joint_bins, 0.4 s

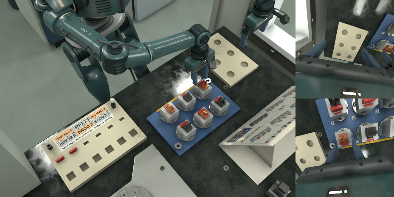R joints 87 0 -95 72 -103 83 -100, 514 62 97, 20 -3 -98, -13 -99 1, 44. L joints 99 43 -96 71 96 -92 24, 562 302 184, 0 0 -100, -8 -100 0, 110. Torso joints 420. Base. Camera 887 -568 1085, -39 36 -85, 71 71 -2

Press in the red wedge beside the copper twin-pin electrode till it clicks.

124 126 126 120 126 124 123 101 128 128 128 128 128 128 128 255 128 128 128 128
